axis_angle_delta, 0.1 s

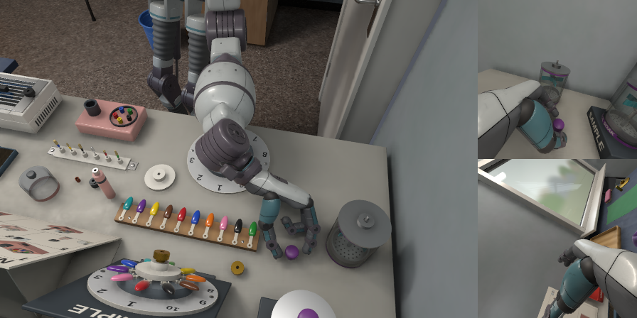R 656 -81 360, 69 73 5, 73 -68 -13, 119, tips 21 -14 152, 30 130 154, 6 130 155. L 569 757 30, 55 46 -70, 64 -76 0, 23, tips 22 -28 153, 22 -88 154, 9 -54 93. Base. Camera 833 797 670, -50 -31 -81, -53 85 0

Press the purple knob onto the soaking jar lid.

right position: 0.0 0.0 0.0
left position: 0.0 0.0 -0.1; gripper: 2.4; thumb: 0.0 0.1 0.0; index: 0.0 -0.1 0.0; middle: 0.0 0.0 0.0
base: 0.0 0.0 0.0
